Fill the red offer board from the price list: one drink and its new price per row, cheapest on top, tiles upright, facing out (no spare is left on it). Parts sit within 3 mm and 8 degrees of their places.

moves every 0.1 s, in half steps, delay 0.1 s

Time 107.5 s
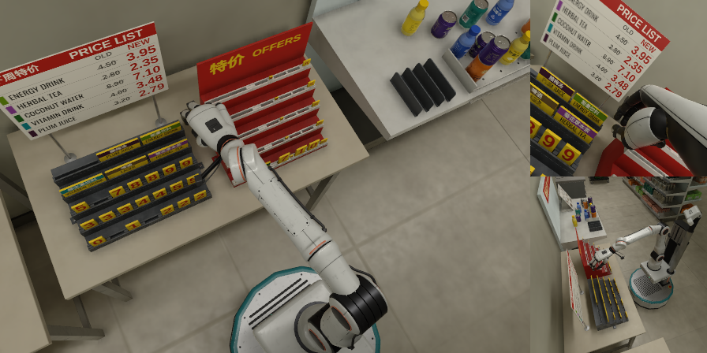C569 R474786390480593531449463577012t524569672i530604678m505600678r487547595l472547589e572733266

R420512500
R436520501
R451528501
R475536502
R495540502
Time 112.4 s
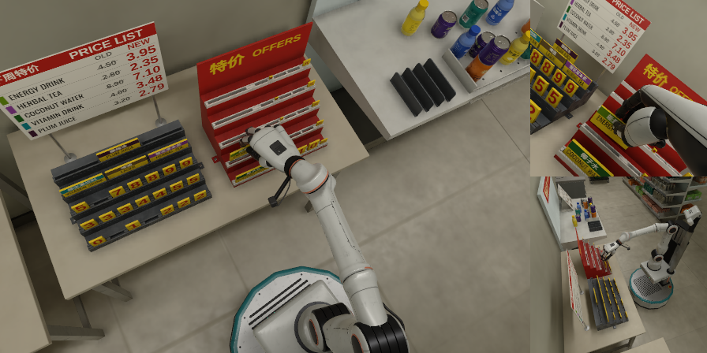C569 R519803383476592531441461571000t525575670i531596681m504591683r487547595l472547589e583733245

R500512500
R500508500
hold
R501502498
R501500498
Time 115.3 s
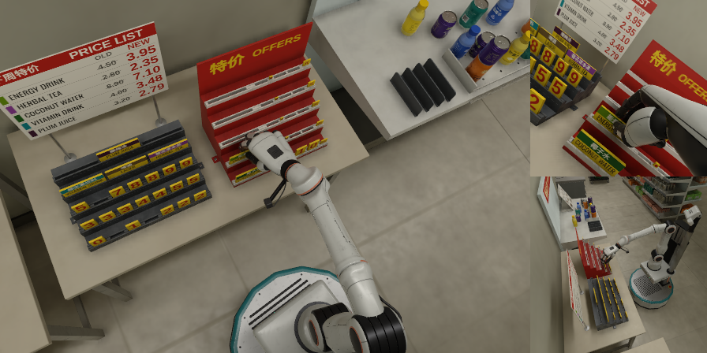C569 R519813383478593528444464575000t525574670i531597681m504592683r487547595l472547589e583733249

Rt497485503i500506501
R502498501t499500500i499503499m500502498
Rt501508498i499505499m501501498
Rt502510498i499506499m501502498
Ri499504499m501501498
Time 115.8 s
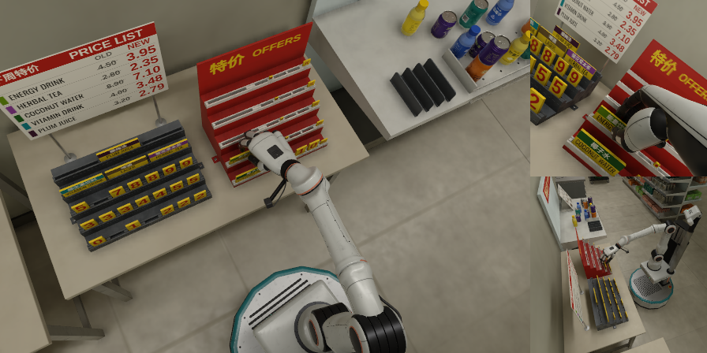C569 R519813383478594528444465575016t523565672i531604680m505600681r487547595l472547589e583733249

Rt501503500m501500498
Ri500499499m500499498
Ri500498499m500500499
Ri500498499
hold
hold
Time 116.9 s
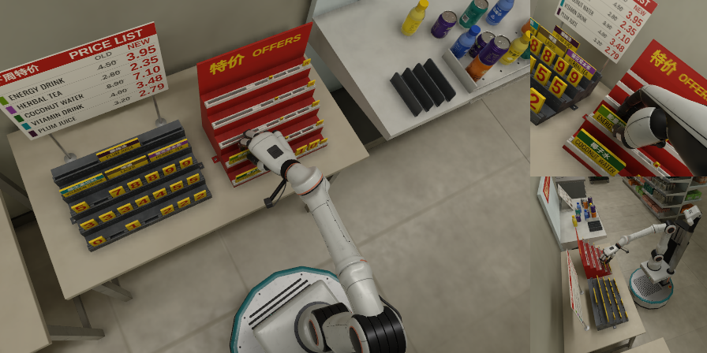C569 R519813383478594528444465575012t524570672i530604679m506600678r487547595l472547589e583733249

R500480500
R498462499
R494456495
R487460490
R469466481
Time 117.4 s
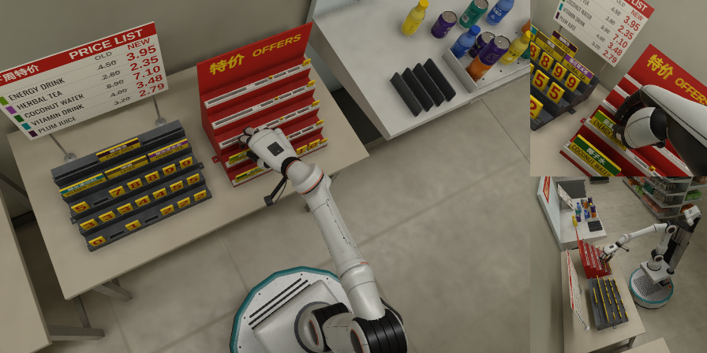C569 R518807383478593528444465575012t524570672i530604679m506600678r487547595l472547589e583733247

R449474472
R431478463502502501500
R423480457
R421484456
R426488461
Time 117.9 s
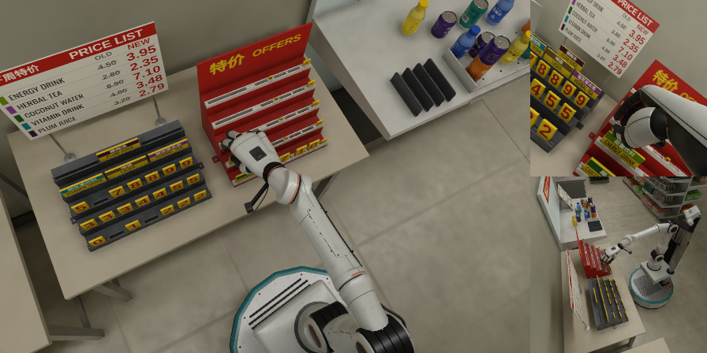C569 R504800375478593529445464575012t524570672i530604678m506600678r487547595l472547589e586733244

R427492462499502502500
R428494460
R427496459
R425498458501500503500
R416500454501502503500
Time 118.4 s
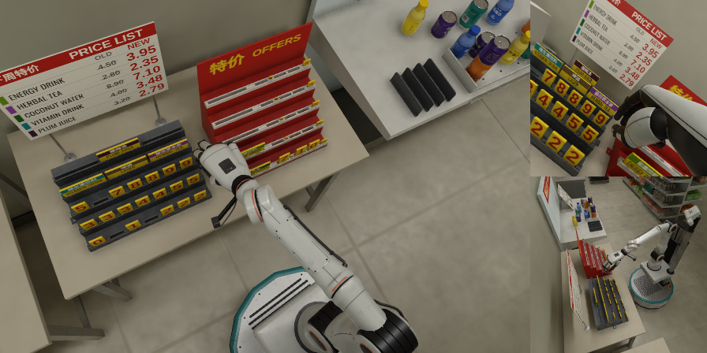C569 R484798365479593529446464576012t524570672i530604679m506600678r487547595l472547589e588733247

R410500451
R405500449501502503500
R406502447
R406504447
R405506449502502501500
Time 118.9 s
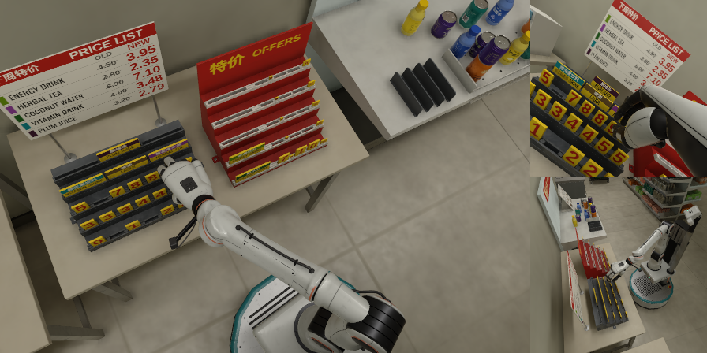C569 R459798351479593531448463577012t524570672i530604678m506600678r487547595l472547589e581732255

R405506449
R405508449
R402512450499500502500
R404516451
R406518451501500503500
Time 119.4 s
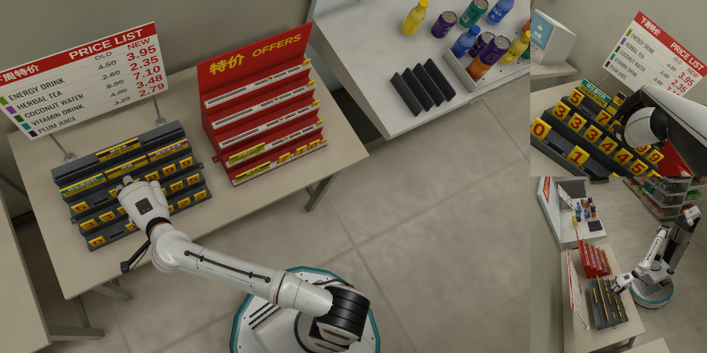C569 R432801337480593532449462577012t524570672i530604679m506600678r487547595l472547589e563734261

R409520453
R415524456501500503500
R425528463
R439532469501500503500
R459536479
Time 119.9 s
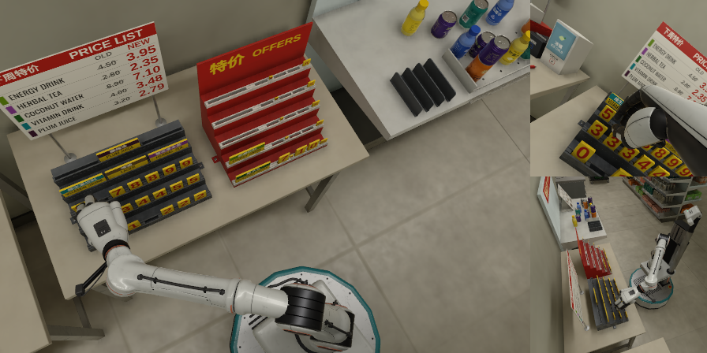C569 R407808324480592533450462578012t524570672i530604679m506600678r487547595l472547589e542742262

R482538492
R496538498
R503528499
R503516499
R503504499
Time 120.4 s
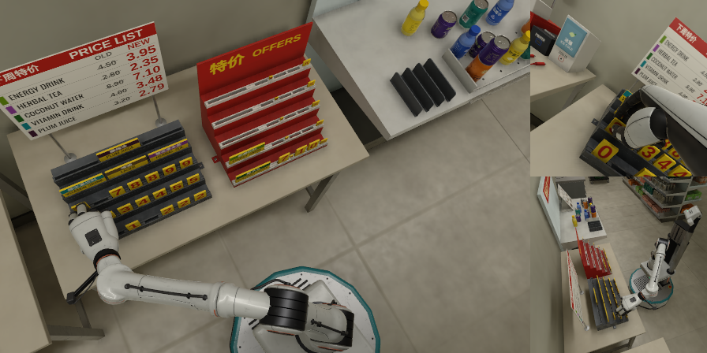C569 R401818322479592533450461577012t524570672i530604679m506600678r487547595l472547589e535745262

hold
hold
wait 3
R504496502
hold
R504496500
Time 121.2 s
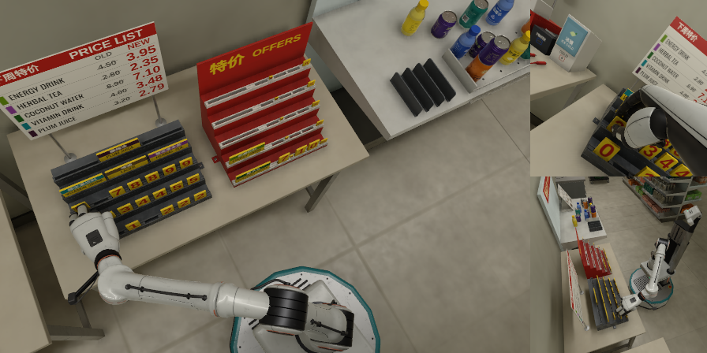C569 R401819322479592533450461577012t524570672i530604678m506600678r487547595l472547589e535745262

hold
hold
Rt502508496i500494500m500495500
Ri501494501m499493502
Ri501494501m499493501
Rt500503498i501494501m500493501
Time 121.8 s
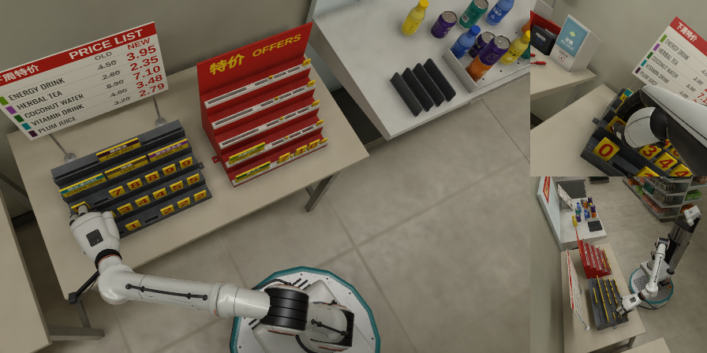C569 R402818322479592533450461577002t526575669i530600679m505597679r487547595l472547589e535745262

Rt500504497i501494501m500493501
Rt501506495i501494500m501493501
Rt501508494i500494500m501491499
Rt501510494i499493500m501491498
Rt501511495
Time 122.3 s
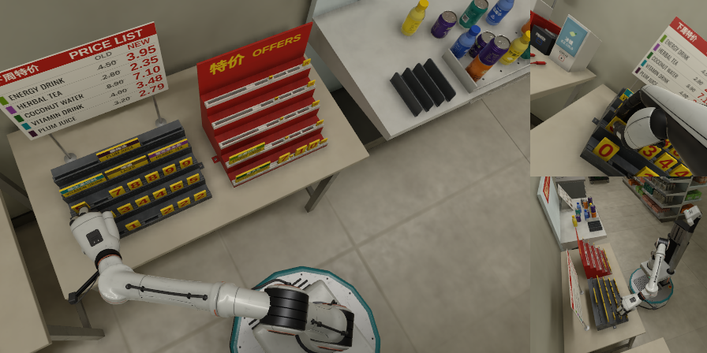C569 R402818322479592533450461577000t526576667i532596681m505592682r487547595l472547589e535745262

hold
hold
hold
R503480499t500502500
R505460498
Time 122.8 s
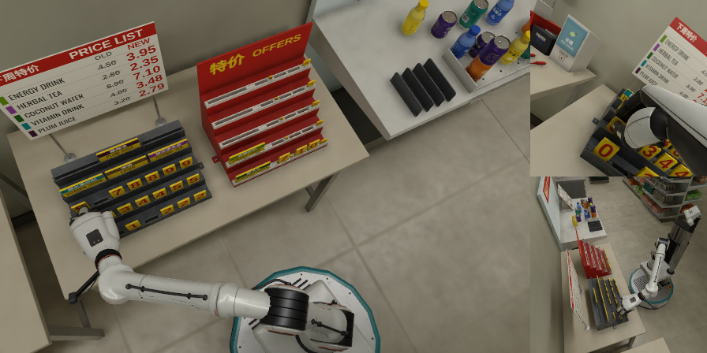C569 R402818322479592533450461577000t526577668i531597682m505592683r487547595l472547589e535745262

R510448493t500504500
R516450490t499506499
R535452488t498507498m500494498
R558452490t497508497
R579454502500498500500
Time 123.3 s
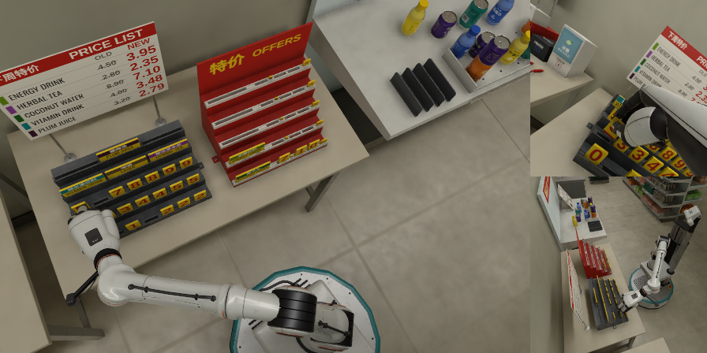C569 R405807320479592533450461577000t526575670i531597682m505591683r487547595l472547589e541742261

R590460516
R600464532
R601468539498498499500
R601470548
R599472549499498497500
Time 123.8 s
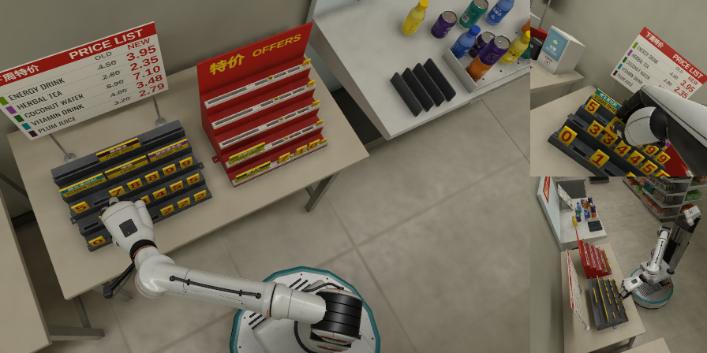C569 R429797325477592533449460576000t526576670i531597682m505591683r487547595l472547589e565734259

R597476552
R596478554
R597478557498498499500
R597478557
R596480558501498498500
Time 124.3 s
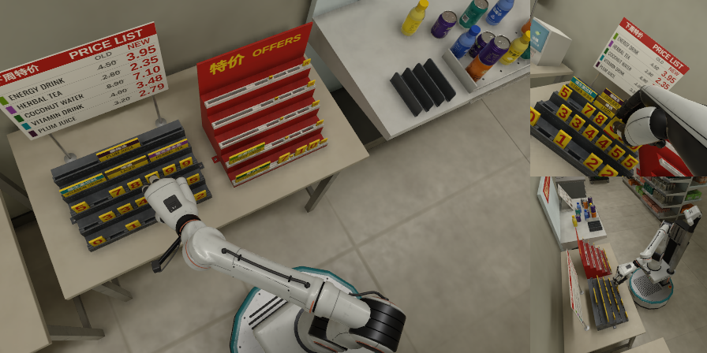C569 R455791339477592531447461576000t526576670i531597682m505591683r487547595l472547589e585732253

R594484559
R593484561501498498500
R595486562
R590488558501498498500
R589492555
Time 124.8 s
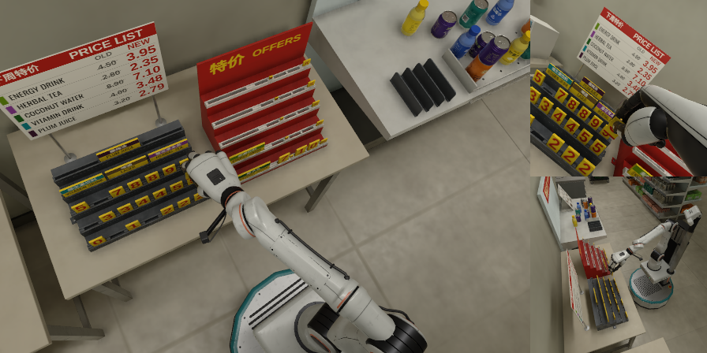C569 R480786356476592530445462574000t526576670i531597682m505591683r487547595l472547589e593734244

R587494554
R586496556501498498500
R590500558
R594502559501498498500
R596506558
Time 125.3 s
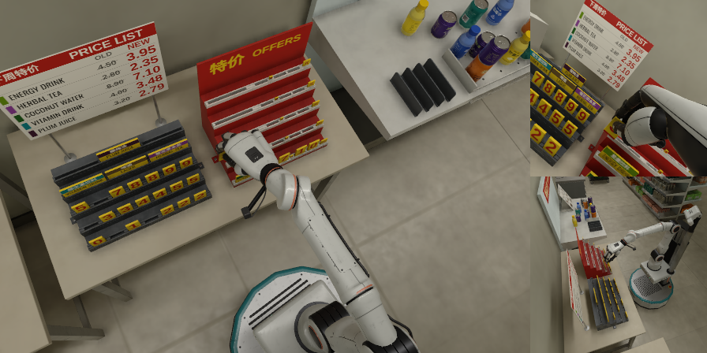C569 R504785371476592530443462573000t526576670i531597682m505591683r487547595l472547589e589734239

R594512558501498498500
R594520559
R590526558
R587536554
R579546548501500498500
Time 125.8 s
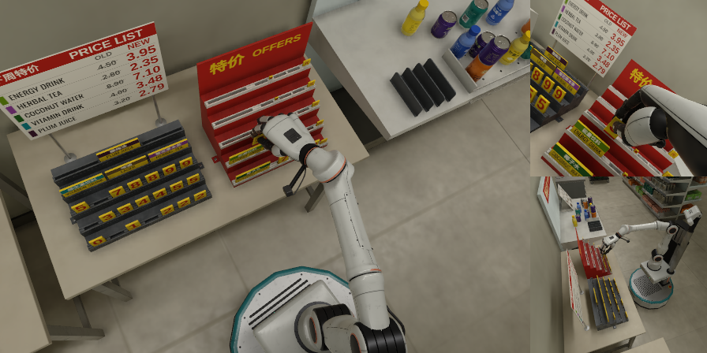C569 R529789387475592529442462572000t526576670i531597682m505591683r487547595l472547589e582733245

R562552538
R546554528
R527548517
R512536508
R502522501
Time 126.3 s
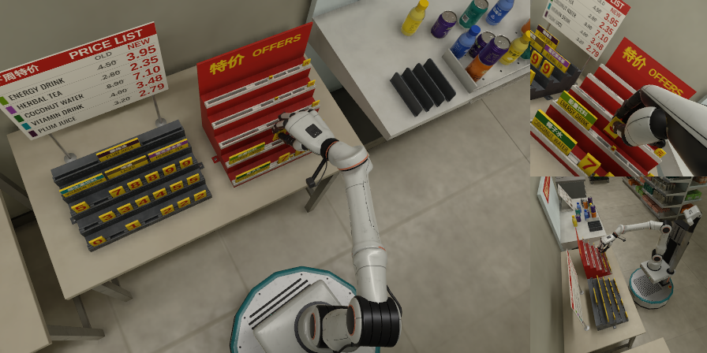C569 R544803396475592529441462571000t526576670i531597682m505591683r487547595l472547589e581732257

R499514497
R499510497
R499506497
hold
R500500500
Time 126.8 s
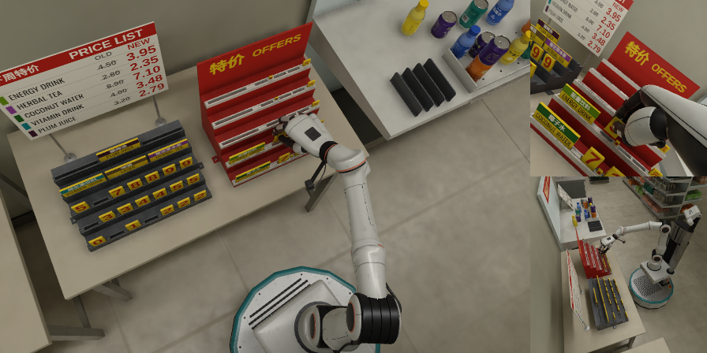C569 R545807396476592529442462572000t526576670i531597682m505591683r487547595l472547589e581732257

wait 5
R499500497
hold
hold
hold
R497498501495498497500
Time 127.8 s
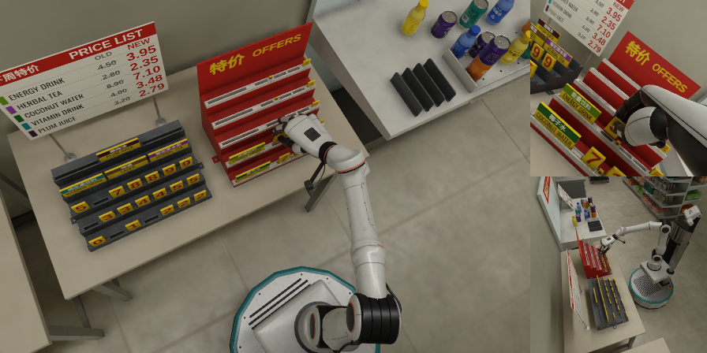C569 R544807396476592529442462572000t526576670i531597682m505591683r487547595l472547589e581732257

R496498503487498494500
R498502504489500495500
R500506500
R501510498
R501510498
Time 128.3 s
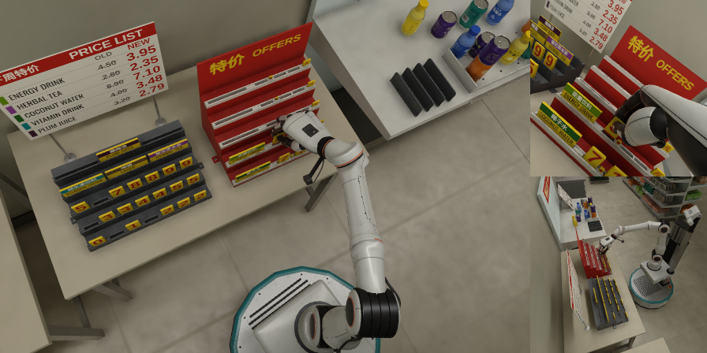C569 R544808397478595523440468573000t526576670i531597682m505591683r487547595l472547589e581733260

R501510498
R500510500
R500510500
R501510498
R501508498
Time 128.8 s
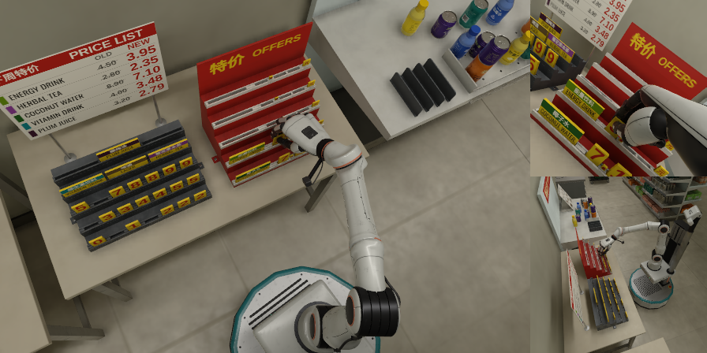C569 R544811397478595523440468573000t526576670i531597682m505591683r487547595l472547589e581733261

hold
R500502500
hold
hold
Rt498489502i497507499m500506500
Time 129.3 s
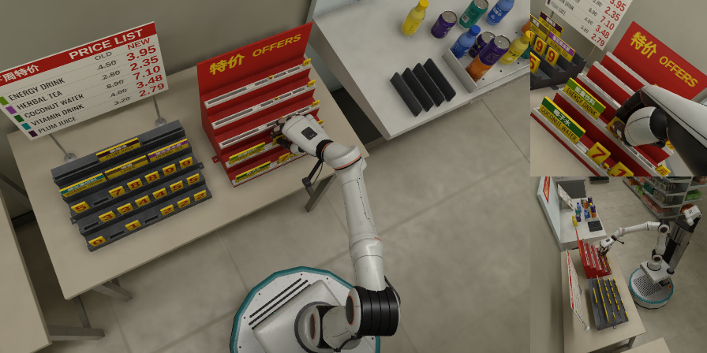C569 R544812397478595524440468573000t526576670i531598682m505591683r487547595l472547589e581733261

Rt497485503i496507499m500509500
Rt497485503i496506499m500509500
Rt499495501i500506499m500504499
Rt501504499i502506499m500502498
Rt501507499i503505499
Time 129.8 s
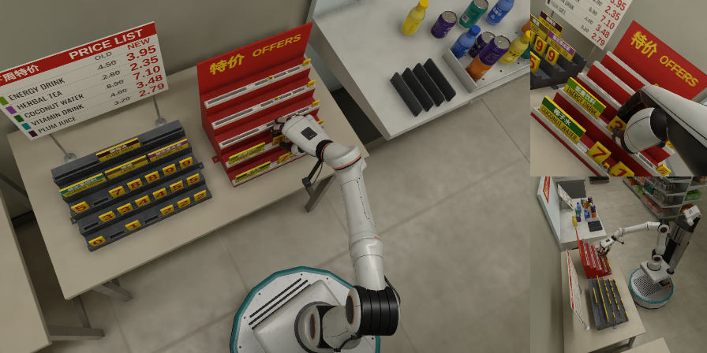C569 R544813397478595523440468573019t523562673i528606681m505600682r487547595l472547589e581733261

Ri502500499m501500498
Ri501497499m501500498
Rt500502500i500496499m501500498
Rt500501500i500496499m500500499
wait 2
R501480498
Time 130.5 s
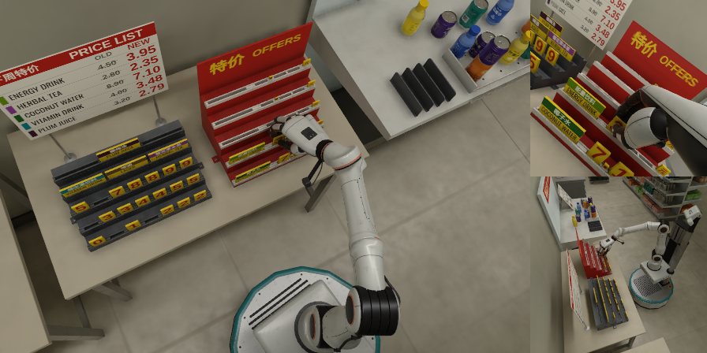C569 R544813397478595523440468573011t524569672i530604678m506600679r487547595l472547589e581733261

R499460497
R494454495
R486462493m500501500
R468466487500502500500
R450468479
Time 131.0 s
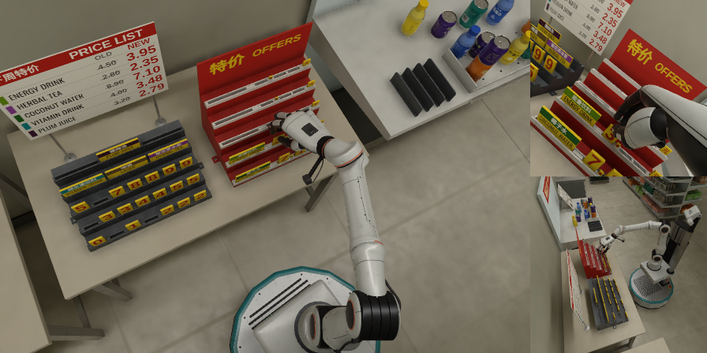C569 R543804396478595523440468574011t524570672i530604678m506600679r487547595l472547589e581732259

R433472473502502501500m500500499
R421476470504504502500
R411482465504504502500
R403484461504504502500
R398486459504504502500
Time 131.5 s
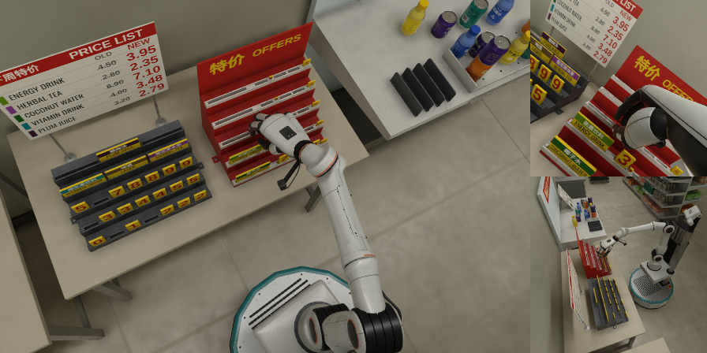C569 R524798389479594525443467575011t524570672i530604678m506600678r487547595l472547589e582732251

R397490461503504504500
R406496465503504504500
R412498466
R416500467501502503500
R420502469503502504500
